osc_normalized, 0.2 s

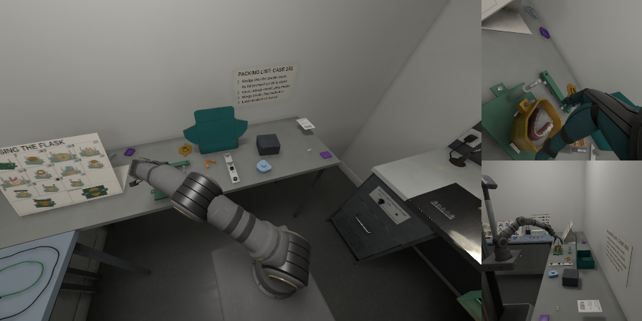R 546 314 96, -2 -20 -98, 100 -3 -1, 81, tips 13 -10 103, 18 89 104, 3 89 105. Base. Camera 14 135 705, 63 -21 -74, -32 -95 0

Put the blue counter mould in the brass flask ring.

[0.004, 0.001, 0.005, 0.000, 0.000, 0.000, -1.00, 0.000, 0.000, 0.000, 0.000, 0.000, 0.000, 0.000, 0.000, 0.000, 0.000, 0.000, 0.000]
